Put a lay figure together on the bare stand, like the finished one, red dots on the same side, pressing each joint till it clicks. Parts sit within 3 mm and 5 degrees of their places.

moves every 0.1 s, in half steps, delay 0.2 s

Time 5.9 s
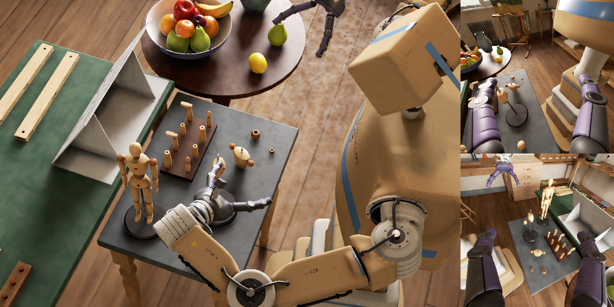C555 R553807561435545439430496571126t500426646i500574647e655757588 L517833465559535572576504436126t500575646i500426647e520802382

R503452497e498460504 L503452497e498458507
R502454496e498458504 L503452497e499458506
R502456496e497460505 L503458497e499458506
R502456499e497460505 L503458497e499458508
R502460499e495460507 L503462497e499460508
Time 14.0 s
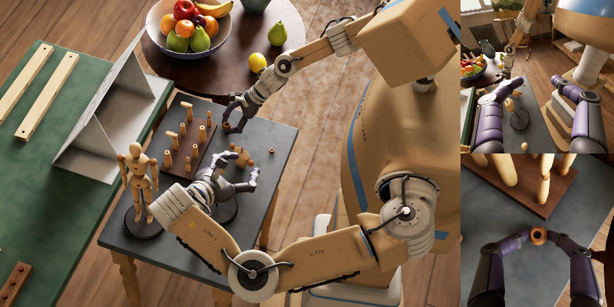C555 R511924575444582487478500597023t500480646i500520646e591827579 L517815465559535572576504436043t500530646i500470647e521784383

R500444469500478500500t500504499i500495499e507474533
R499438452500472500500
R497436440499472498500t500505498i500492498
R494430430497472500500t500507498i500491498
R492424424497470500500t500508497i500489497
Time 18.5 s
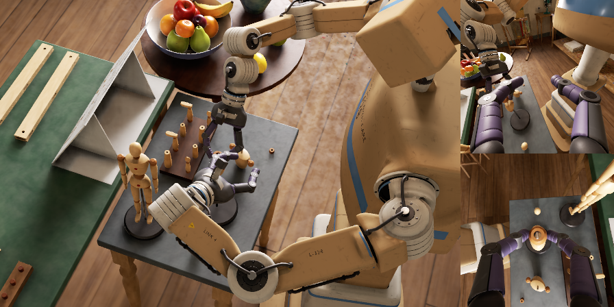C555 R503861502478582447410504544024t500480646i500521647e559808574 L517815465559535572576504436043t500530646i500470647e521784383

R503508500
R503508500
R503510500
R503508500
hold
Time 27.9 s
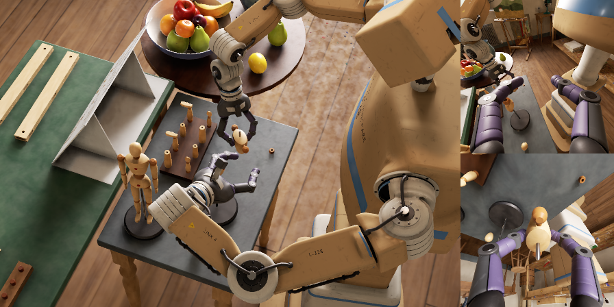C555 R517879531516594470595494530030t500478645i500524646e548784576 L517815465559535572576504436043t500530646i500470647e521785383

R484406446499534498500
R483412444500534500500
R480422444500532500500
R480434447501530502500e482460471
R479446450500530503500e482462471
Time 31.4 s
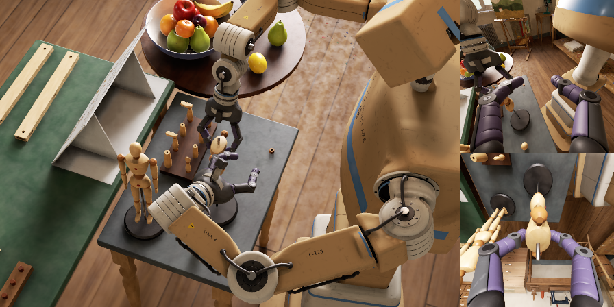C555 R503850502490595472593500464030t500478645i500524646e541773564 L517815465559535572576504436044t500530646i500470647e521784383

R503498500
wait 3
Rt500524490i500464483
Rt500512496i500481494
Rt500499500i500500501
Rt500498500i500502500
Rt500496500i500504500
Rt500495500i500505499
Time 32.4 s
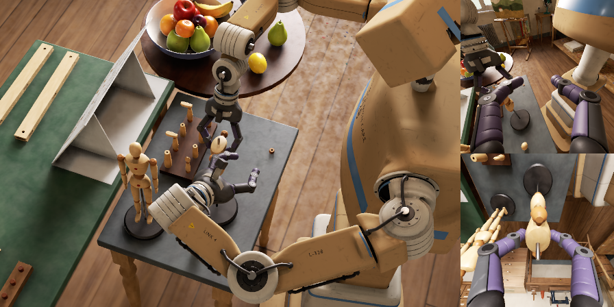C555 R503850502490595472593499464034t500475646i500526647e541773564 L517815465559535572576504436044t500530646i500470647e521784383

Rt500495500
Ri500502500
hold
R503496500
R503494500
R504486502
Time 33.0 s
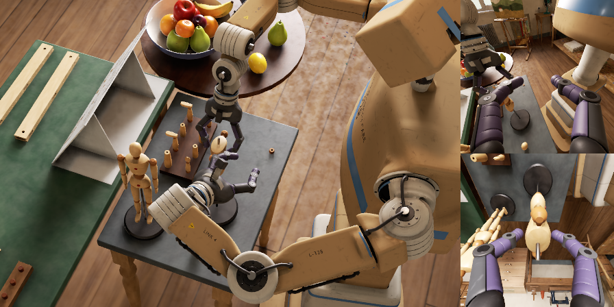C555 R503850502490595472593499464044t500470646i500530646e541773564 L517815465559535572576504436044t500530646i500470647e521784383

R504472502i500499500
R506462501t500511500i500488500
R506458501e499462496 Le498496507
R503466500t500511500i500488500e499462496
R503478500t500503500i500495499
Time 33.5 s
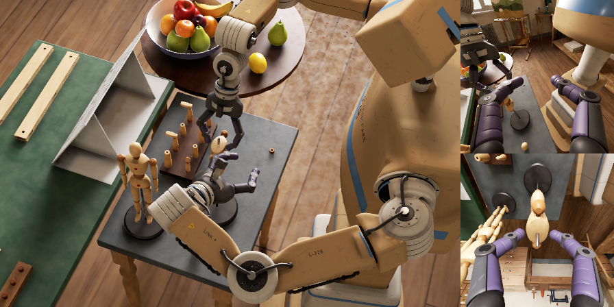C555 R503843502490595472593500464028t500478646i500522647e541768565 L517815465559535572576504436044t500530646i500470647e521784383

Rt500511497i500483494
Rt500503499i500495498
Rt500510496i500485494
Rt500516493i500478489
hold
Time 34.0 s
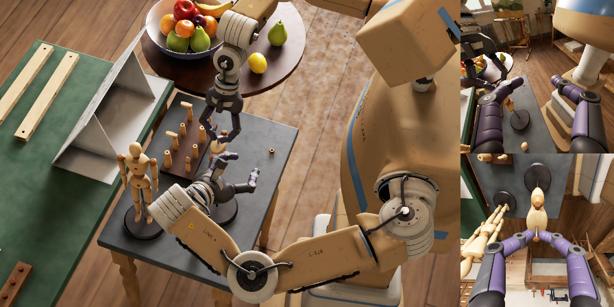C555 R503841502490595472593499464004t500488644i500509643e541765565 L517815465559535572576504436044t500530646i500470647e521784383

Rt500508497i500489496
R503500500t500503499i500495499
R503502500t500499501i500501501
R504506502t500498501i500502501
R504512502
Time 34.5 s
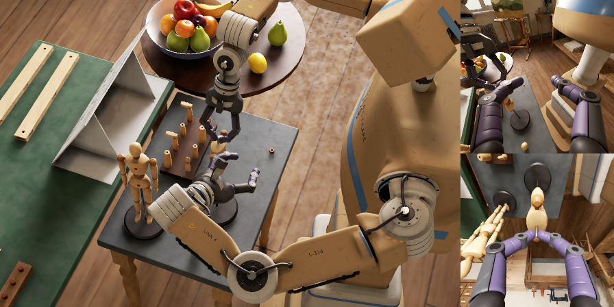C555 R503841502490595472593499464002t500489644i500508644e541765565 L517815465559535572576504436044t500530646i500470647e521784383

R503512500i500500501
R503512500t500501500
R504512502
R506516501t500500501
R504518502t500499501i500500501
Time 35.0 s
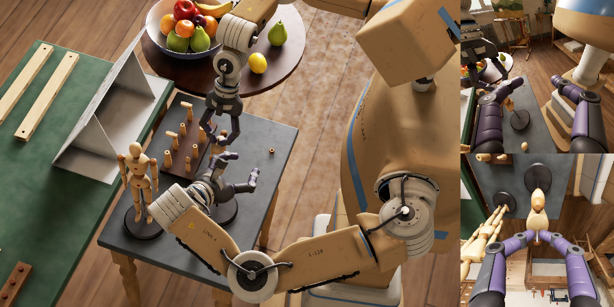C555 R503844502489595472593500464005t500488644i500510645e541767565 L517815465559535572576504436044t500530646i500470647e521784383

Ri500501500
hold
Rt500498502i500501501
Rt500500501i500497500
R507504502t500498501i500498500
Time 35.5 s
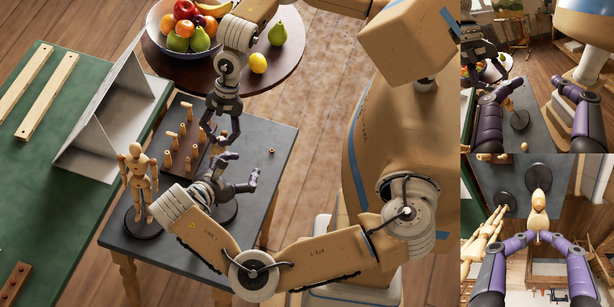C555 R503844502489595472593500464005t500490644i500511645e541767565 L517815465559535572576504436044t500530646i500470647e521784383

R508488504t500494502i500503501
R510470512t500491502i500509501
R515454519498500501500t500491501i500510501
R526462528497500503500i500507501
R534478539496500501500
R531492534494498499500
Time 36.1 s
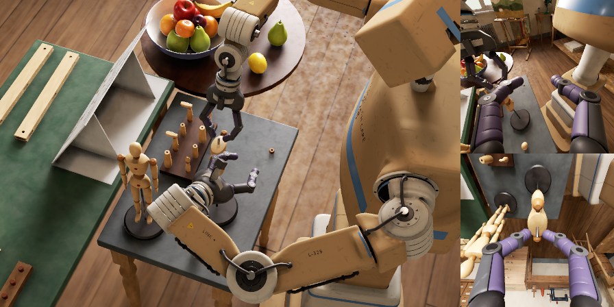C555 R505838505489595471593500464023t500480646i500519646e544763570 L517815465559535572576504436044t500530646i500470647e521784383

hold
hold
hold
hold
hold
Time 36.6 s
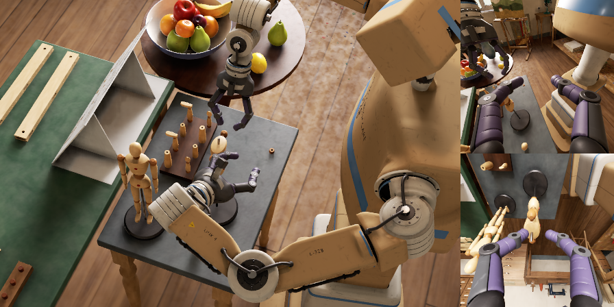C555 R509836510489594469594499465026t500478646i500521647e547764576 L517815465559535572576504436044t500530646i500470647e521784383

Rt500499501
Rt500491504i500509503
Rt500475506i500527505
Rt500460502i500542502
Rt500459496i500541497
Rt500474495i500528495
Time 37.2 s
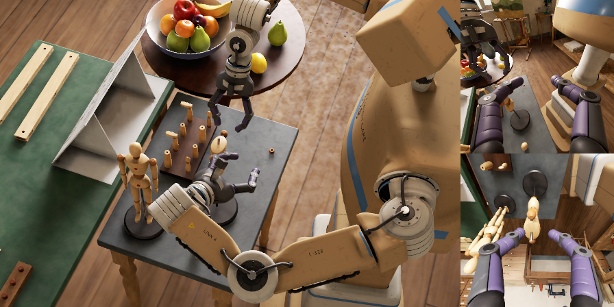C555 R509836510489594469594499465061t500460651i500538651e547764576 L517815465559535572576504436044t500530646i500470647e521784383

Rt500487496
Ri500506498
hold
R505502503499504498500t500507500i500494499
R510520512488520489500t500513500i500488500
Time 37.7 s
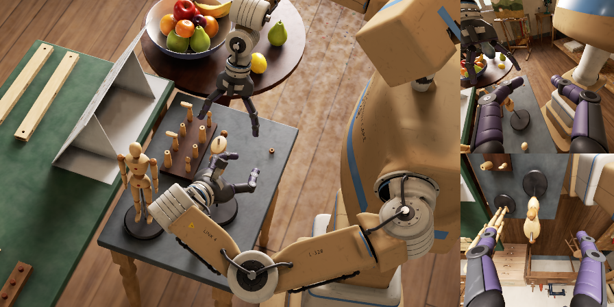C555 R509836510489594469594499465126t500425646i500573647e547764576 L517815465559535572576504436044t500530646i500470647e521784383

R515540521478536482500t500513500i500489500
R516558529473546476500t500509500i500489500
R515570531470552473500t500506500i500489500
R515582534468558467500t500504500i500489500
R515590534468560461500t500505500i500489500
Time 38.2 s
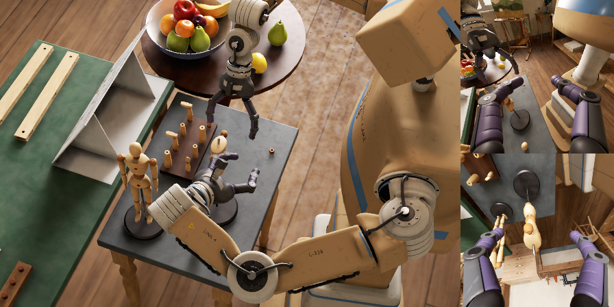C555 R512847515492590456579478442100t500441646i500558647e554777586 L517815465559535572576504436044t500530646i500470647e521784383

R516596536470562460500t500506499i500489496
R519596536473564460500t500508500i500489492
R523598538476566458500t500508500i500486485
R525594537477566457500t500508497i500488487
R528590537477566457500t500508494i500489492
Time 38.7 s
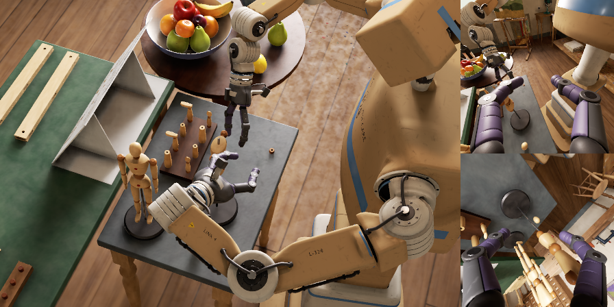C555 R516872524492577437520439423072t500451646i500539641e568797592 L517815465559535572576504436044t500530646i500470647e521784383

R532588539477566457500t500508491i500491498
R536584538477568457500t500511488i500495500
R539576538480568457500t500511490i500496500
R544570539480568457500t500508494
R545562536480566460500t500506498
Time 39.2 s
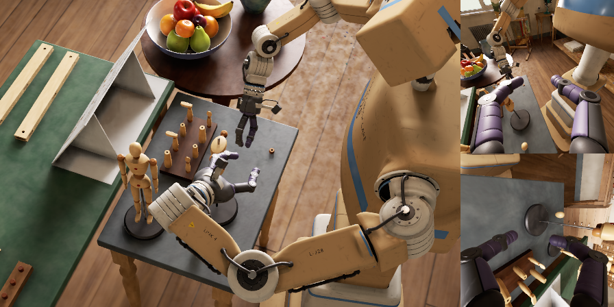C555 R524897535481568429449432448041t500467634i500524631e581812591 L517815465559535572576504436044t500530646i500470647e521784383

R548558536480568460500t500505499e556532496
R550552536481570458500t500498502i500499500e563528498
R549542535483572460500t500503500e570524497
R549536532484572464500
R548528530485570466500
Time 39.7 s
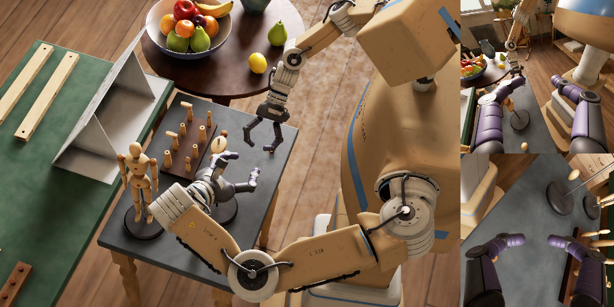C555 R535913545463566435410457507033t500473631i500522631e598821590 L517815465559535572576504436044t500530646i500470647e521784383

R542518525487566469500
R536512519492562471500
R530508514494558474500
R522502511495552478500
R517500504498546481500
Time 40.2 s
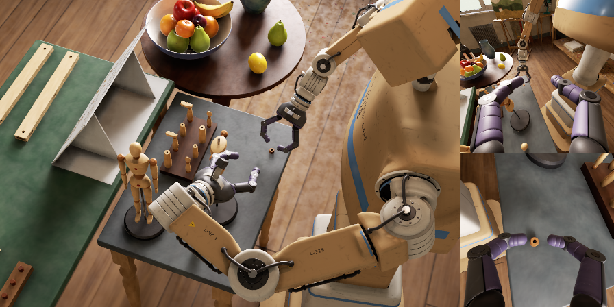C555 R546920553450574454424488564028t500477630i500522631e616823588 L517815465559535572576504436044t500530646i500470647e521784383

R510500502500540482500
R504500499502532483500
R503498497501518492500
hold
hold
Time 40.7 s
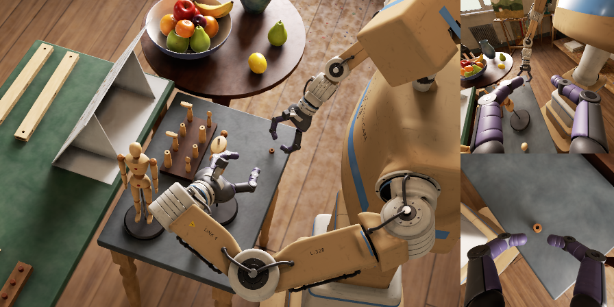C555 R549921555450582472452500588028t500477630i500522631e623824586 L517815465559535572576504436044t500530646i500470647e521784383

hold
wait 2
R499496496
hold
hold
R500500497
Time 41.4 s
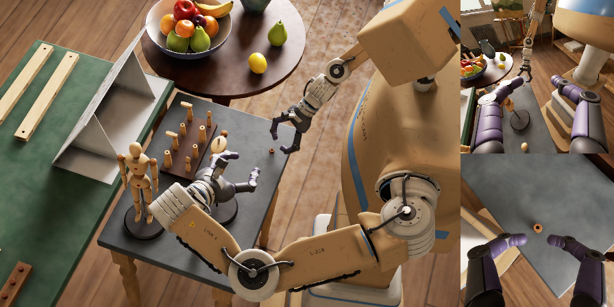C555 R549921555449582473453500588028t500477630i500522631e623824586 L517815465559535572576504436044t500530646i500470647e521784383

R493508495
R485518491501498502500
R481524490
R484524490t500504500i500495500
R490520490
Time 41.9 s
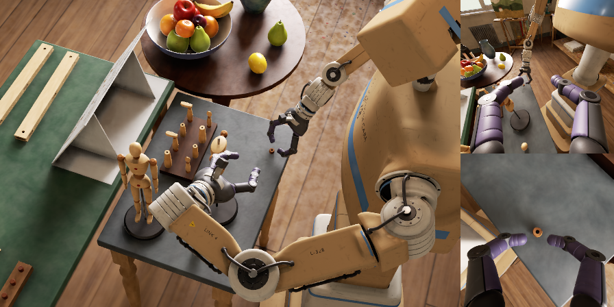C555 R546925554449582473452500588028t500477630i500522631e619827583 L517815465559535572576504436044t500530646i500470647e521784383

R492512494i500495500
R497504497t500503500i500495500
R500500497i500495500
Rt500503500i500495500
Rt500503500i500495500
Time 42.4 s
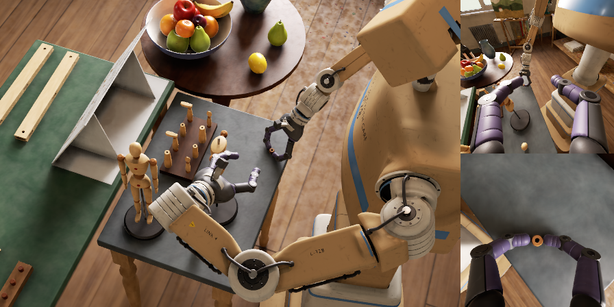C555 R544928552449582473452500588015t500482630i500515630e617829580 L517815465559535572576504436044t500530646i500470647e521784383

Rt500499500i500499500
Rt500501499i500497498
Rt500502499i500495497
hold
Rt500504499i500494498
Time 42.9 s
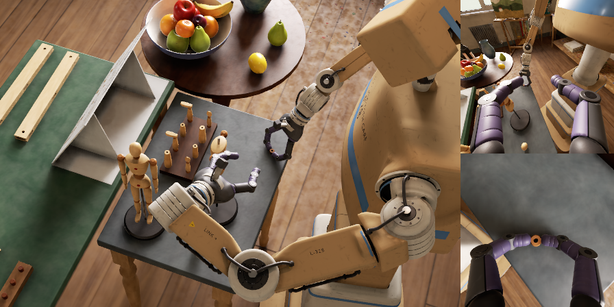C555 R544929552449582473452500588012t500483629i500512630e616829580 L517815465559535572576504436044t500530646i500470647e521784383

hold
hold
hold
R503482500e501490514 L496528498498490504500e509516480
R502464499500498503500 L489560499497478505500e520534458
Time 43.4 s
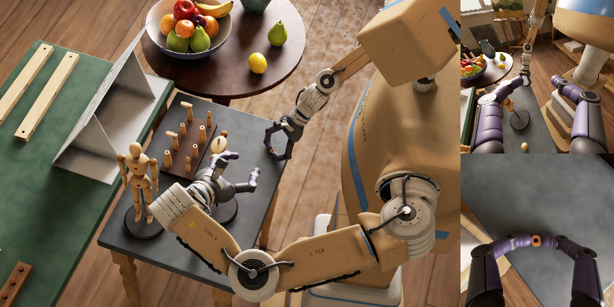C555 R544929552449582473452500588011t500484629i500512630e616829580 L517815465559535572576504436044t500530646i500470647e521784383

R498452494495484512500t500502499i500496498 L487576497494470505500e530548452
R492448491490472519500t500501500i500497499 L486584499489464506500
R487438485487466521500 L483594501487456506500
R481428480485464520500t500502499 L480600501483450504500
R475420476484466515500t500503499i500496498 L480604501481446502500
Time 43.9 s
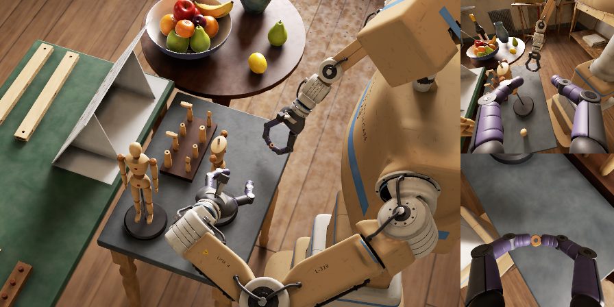C555 R542916550446574459438498579012t500483630i500512631e617823588 L513837466536544582591503459044t500530646i500470647e529798372

R472412472485466513500i500495497 L480608501482442500500
R467408470488468510500 L480606501483444498500
R466404468488470507500t500504498i500494497 L482606500482446497500
R464400465488472507500 L482612500481446495500
R462404464488474505500i500494497 L480608498482446497500
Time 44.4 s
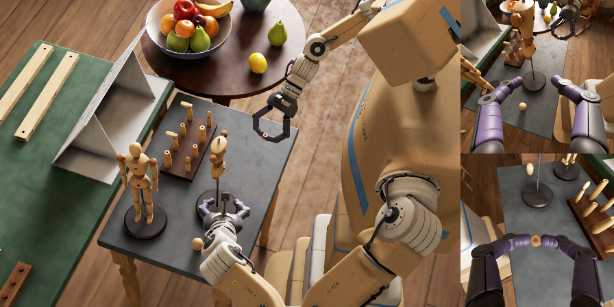C555 R534893542454562436418498557011t500484630i500512630e610815596 L506867467496558581600498506044t500530646i500470647e543814368

R461406462491474502500 L481604495483450496500
R459406459493476501500 L482600494483454496500
R458408455497480500500 L482594494483460496500e521536548
R458408452499482498500 L482586494485464494500e512528552
R457410447500482497500 L482576494485466494500
